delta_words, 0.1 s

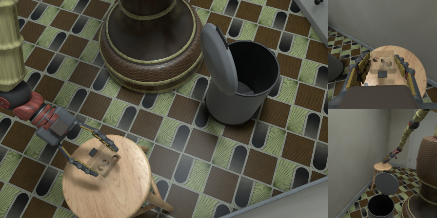R -202 749 162, 68 58 -45, -56 1 -83, 70. Camera 1267, -4 92 38, 100 4 0

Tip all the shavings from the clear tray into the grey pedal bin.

R right 53 up 19 away 4 ccw 3 close 3
